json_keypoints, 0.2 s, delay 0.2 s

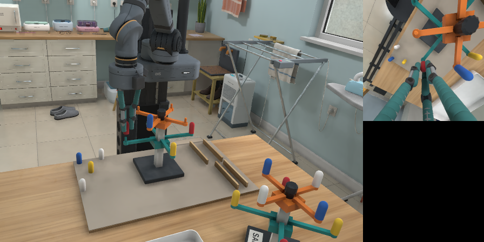R 467 -242 1024, 1 1 -100, 17 99 1, 17. Base. Camera 1320 -473 1467, -81 40 -43, 41 91 9
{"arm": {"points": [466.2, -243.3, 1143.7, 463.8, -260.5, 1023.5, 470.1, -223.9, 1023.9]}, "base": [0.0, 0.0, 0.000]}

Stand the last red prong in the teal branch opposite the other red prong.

{"arm": {"points": [463.6, -247.6, 1125.0, 463.3, -259.0, 1004.7, 468.3, -230.1, 1005.5]}, "base": [0.0, -0.2, 0.000]}
